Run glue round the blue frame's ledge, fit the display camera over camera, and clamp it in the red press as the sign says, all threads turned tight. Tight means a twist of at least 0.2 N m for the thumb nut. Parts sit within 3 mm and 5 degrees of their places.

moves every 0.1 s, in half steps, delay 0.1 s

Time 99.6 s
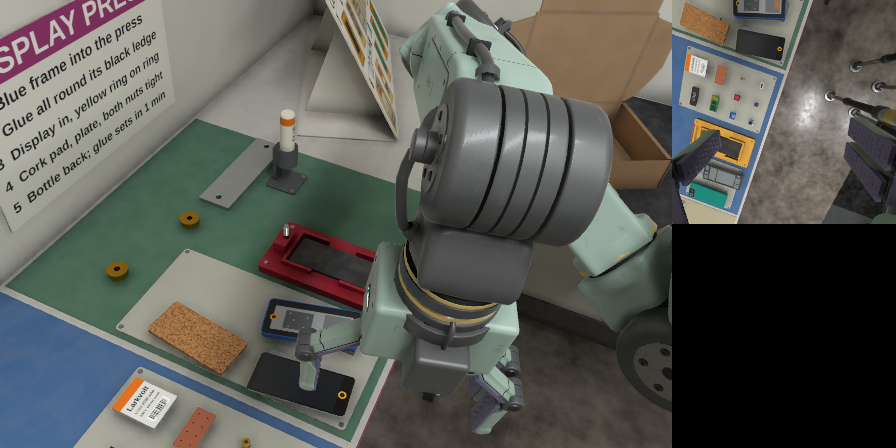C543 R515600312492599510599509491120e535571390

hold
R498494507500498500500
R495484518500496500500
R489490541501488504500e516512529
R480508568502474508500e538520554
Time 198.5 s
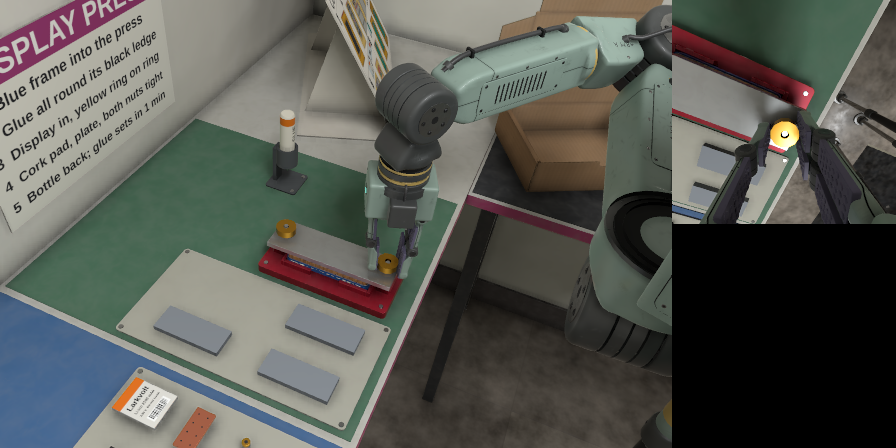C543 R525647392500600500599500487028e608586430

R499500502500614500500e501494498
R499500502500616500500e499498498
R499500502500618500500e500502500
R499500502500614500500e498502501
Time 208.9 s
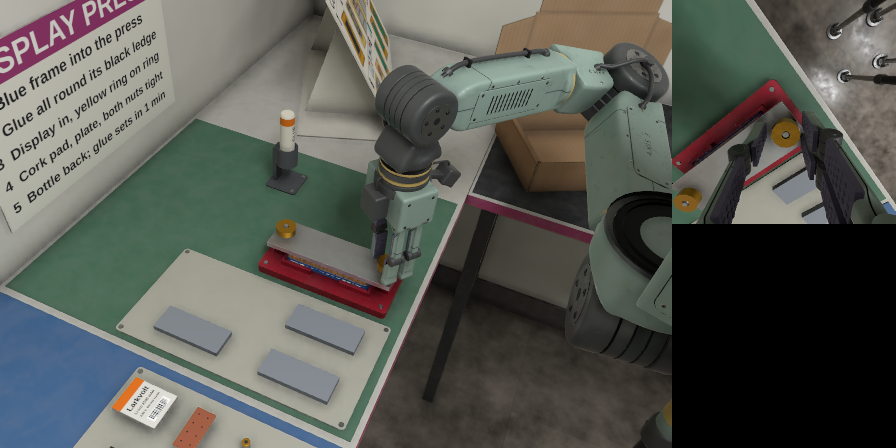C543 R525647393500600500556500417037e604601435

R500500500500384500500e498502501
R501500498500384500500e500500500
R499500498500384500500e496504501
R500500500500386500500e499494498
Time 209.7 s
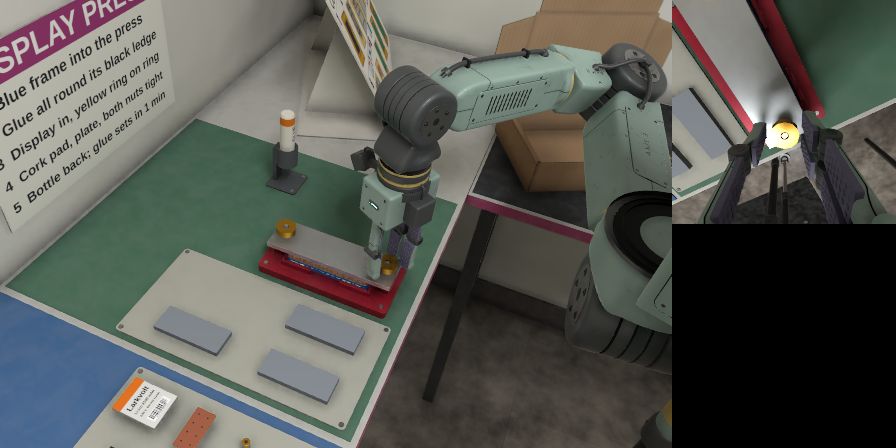C543 R525647392500600500572500569037e603601435

R500500500500416500500e500500500
R502500499500442500500
R500500500500462500487
R500500500500480500500
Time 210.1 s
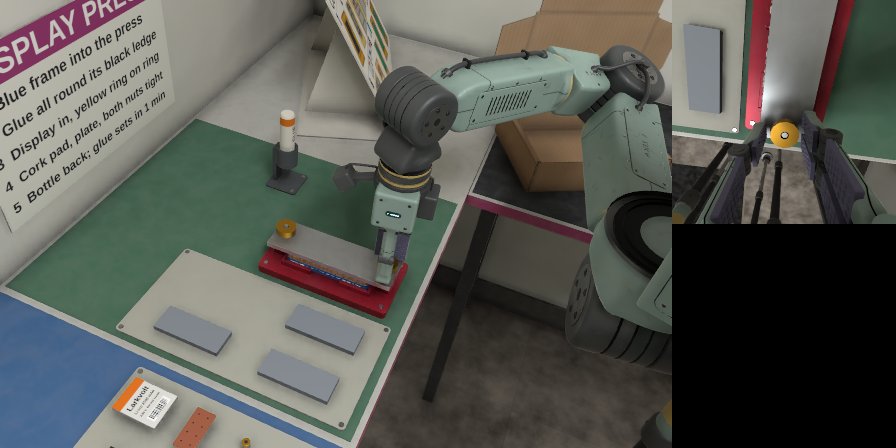C543 R526647392500600500524500597037e603602436

hold
hold
R500500500500502500493
hold
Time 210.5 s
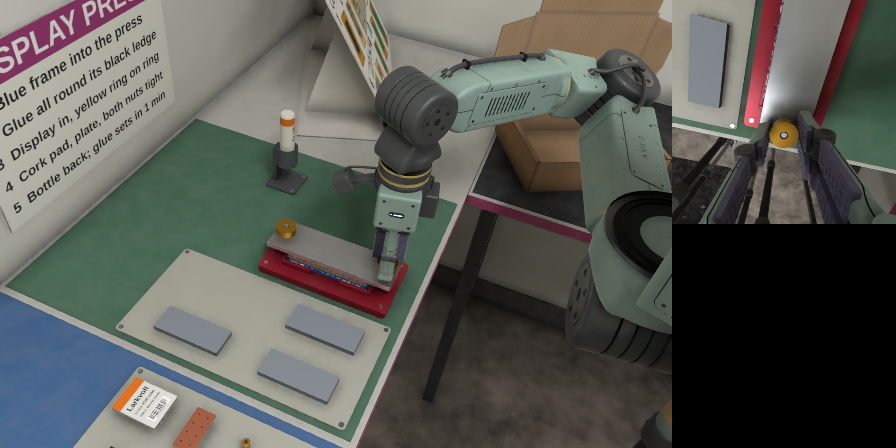C543 R526647392500600500518500598029e602604436

R500500500500500500500
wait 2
R500500500500548500500e510470493
R500500500500598500500
R498500501500616500500e516444485
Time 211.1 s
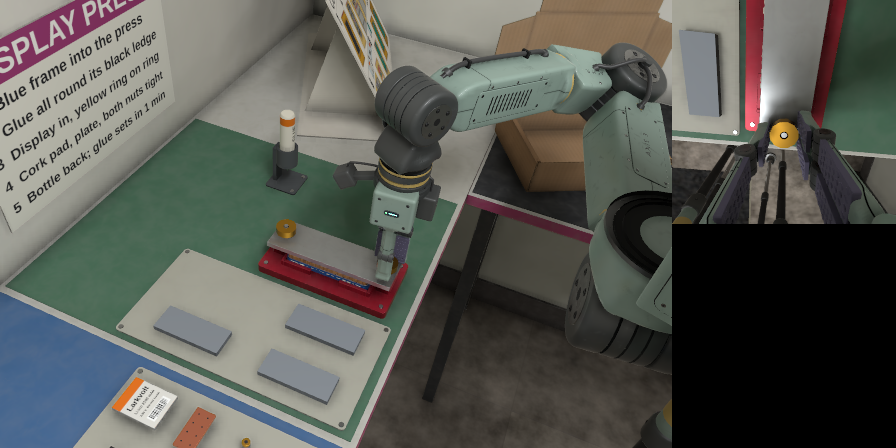C543 R526647392500600500543500590028e603601435

R498500501500612500500
R498500501500614500500e515442479
R498500501500614500500
R498500501500616500500e505472488
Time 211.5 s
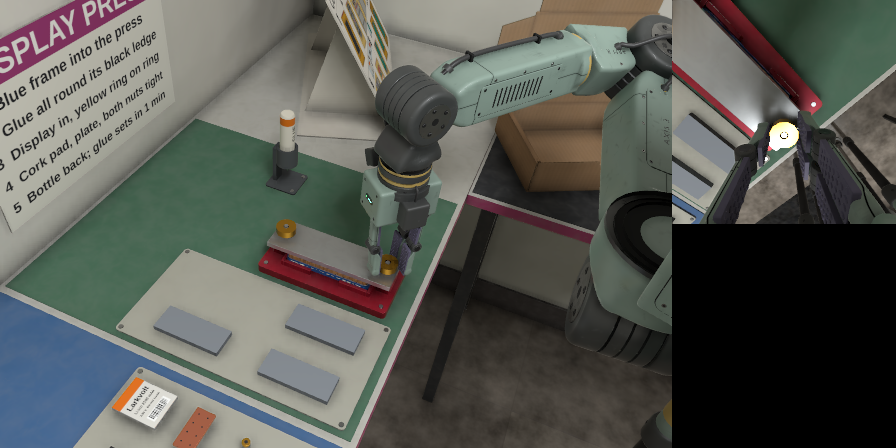C543 R526647392500600500596500527028e607590432

R499500502500616500500e501488496
R499500502500618500500e499496498
R499500502500616500500e497510503
R499500502500616500500e498502501
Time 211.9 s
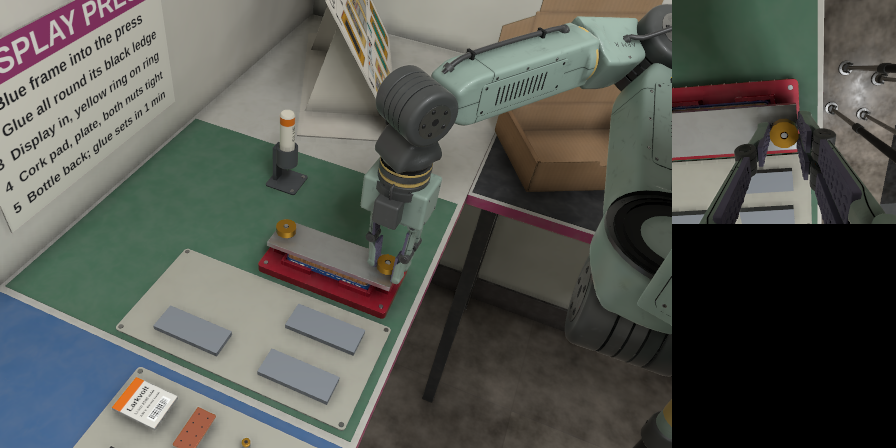C543 R526647392500600500582500442028e608585430

R499500502500614500500e498500501
R499500502500616500500e500500500
R499500502500614500500e501496498
R499500502500616500500e502502499
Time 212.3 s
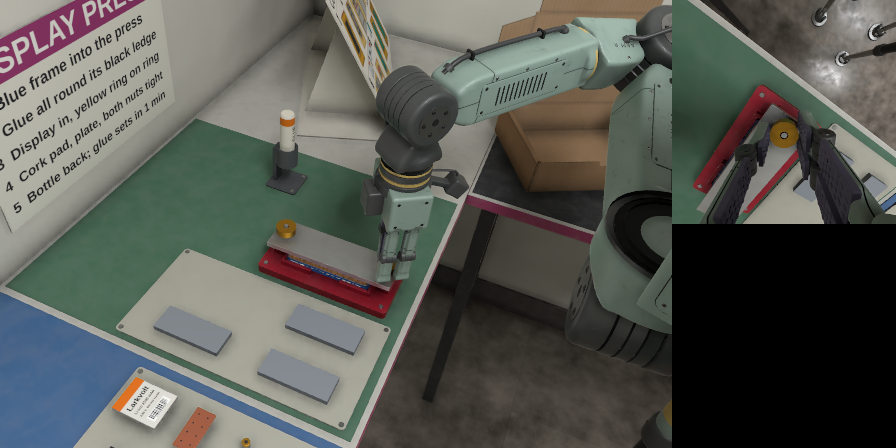C543 R526647392500600500509500400028e608586430

R499500504500616500500e500504500
R499500504500614500500e501504502
R501500502502616499500e499504502
R501500502502616499500e501494498
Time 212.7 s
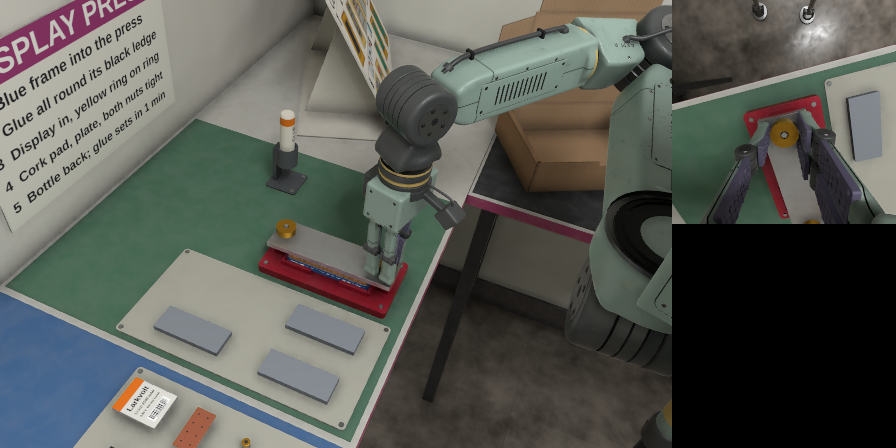C543 R526647392500600499430500429028e608586430

R501500502502618499500e502500499
R501500502502614499500e499506502
R501500502502612499500e501502502
R501500502500598500500
